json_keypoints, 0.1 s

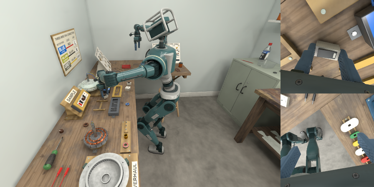R 339 -340 320, 0 0 -100, 0 -100 0, 110. L 473 244 30, 1 0 -100, -41 -91 -1, 44. Base. Camera -108 1091 675, 23 -81 -54, -96 -28 0
{"right": {"points": [339.4, -340.5, 440.2, 339.4, -275.5, 320.2, 339.4, -405.5, 320.2]}, "left": {"points": [471.8, 243.4, 150.1, 459.5, 214.7, 29.9, 485.8, 272.9, 30.3]}, "base": [0.0, 0.0, 0.000]}

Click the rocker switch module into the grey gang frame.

{"left": {"points": [471.8, 243.4, 155.6, 461.9, 219.9, 35.5, 483.5, 267.7, 35.8]}}
